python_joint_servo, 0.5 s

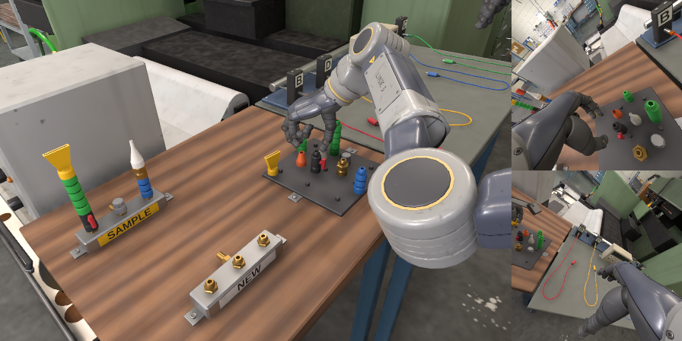R joints -55 81 52 106 -64 -101 -36, 494 -131 1160, 0 0 -100, 100 0 0, 96, tips 15 -12 123, 21 106 124, 4 106 125, -13 107 122, -28 104 102. L joints 32 69 -73 73 32 -81 63, 647 221 972, 0 -1 -100, -89 -45 0, 39, tips 15 -20 124, 24 -73 125, 7 -74 125, -10 -40 66, -21 -39 60. Torso joints 619. Base. Camera 181 642 1369, 68 -42 -60, -56 -83 -5
right.servo_j([-0.961, 1.415, 0.906, 1.848, -1.121, -1.760, -0.633])
right.gripper.move(0.096)
right.move_thumb(0.015, -0.012, 0.123)
right.move_index(0.021, 0.106, 0.124)
right.move_middle(0.004, 0.106, 0.125)
right.move_ring(-0.013, 0.107, 0.122)
right.move_little(-0.028, 0.104, 0.102)
left.servo_j([0.550, 1.201, -1.270, 1.269, 0.555, -1.413, 1.094])
left.gripper.move(0.039)
left.move_thumb(0.015, -0.020, 0.124)
left.move_index(0.024, -0.073, 0.125)
left.move_middle(0.007, -0.074, 0.125)
left.move_ring(-0.010, -0.040, 0.066)
left.move_little(-0.021, -0.039, 0.060)
torso.move(0.619)
base.move(0.000, 0.000, 0.000)

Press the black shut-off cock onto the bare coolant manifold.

right.servo_j([-0.962, 1.414, 0.906, 1.849, -1.120, -1.759, -0.633])
left.servo_j([0.373, 1.238, -1.249, 1.114, 0.482, -1.627, 1.446])
left.move_index(0.024, -0.073, 0.126)
left.move_middle(0.007, -0.075, 0.125)
left.move_ring(-0.011, -0.040, 0.066)
